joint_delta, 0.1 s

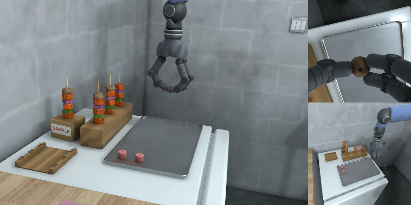R joints 114 50 -119 118 -74 9 0, 665 -308 137, 0 0 -100, -91 41 0, 17, tips 0 -22 158, 15 18 160, -15 17 160. Torso joints 712. Base. Camera 625 708 419, 8 -95 -31, -99 -11 6

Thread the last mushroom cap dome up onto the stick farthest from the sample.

R522473498445490537565485t500505498i500494498m500496499 B500500500
